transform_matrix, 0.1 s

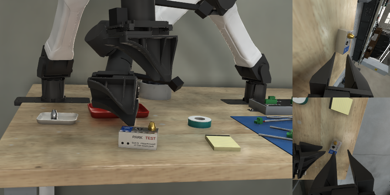R 460 -94 135, 10 7 -99, 93 36 12, 32. L 396 -136 43, 80 -22 -56, 52 -19 83, 30. Camera 1105 -252 226, -96 20 -20, 19 98 5
right matrix: -0.365 0.925 0.103 0.460 0.931 0.359 0.071 -0.094 0.029 0.122 -0.992 0.135; gripper: 0.032
left matrix: 0.287 0.523 0.803 0.396 0.957 -0.194 -0.216 -0.136 0.043 0.830 -0.556 0.043; gripper: 0.030

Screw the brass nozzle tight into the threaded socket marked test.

right matrix: -0.450 0.885 0.122 0.452 0.893 0.442 0.090 -0.097 0.026 0.149 -0.988 0.152
left matrix: 0.293 0.526 0.799 0.370 0.955 -0.206 -0.214 -0.113 0.052 0.825 -0.562 0.053
